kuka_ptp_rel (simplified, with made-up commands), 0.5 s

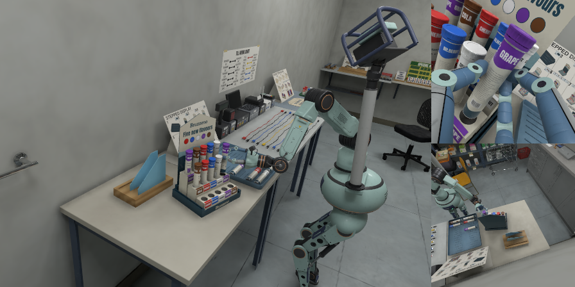R joints -58 45 105 -139 74 -111, 469 502 198, 95 31 0, 31 -95 -1, 18, tips 0 -29 149, 7 8 148, -8 8 149. Torso joints 278. Base. Camera -80 1707 853, 41 -81 -41, -86 -49 11

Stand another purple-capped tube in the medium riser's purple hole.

PTP_REL {A1 0.03, A2 1.74, A3 -0.60, A4 -0.20, A5 0.65, A6 -0.37}
GRIP(3.2)
